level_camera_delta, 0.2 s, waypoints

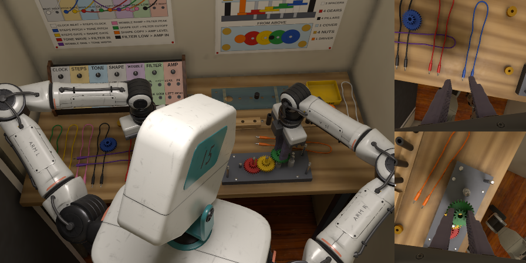R 226 1070 663, 0 100 0, 28 0 -96, 26. L -165 1029 650, 0 100 0, 93 0 36, 36. Base. Camera 1178, -2 82 57, 100 3 0

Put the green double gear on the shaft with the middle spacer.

R501508501500500500475 L500500500 B500500500
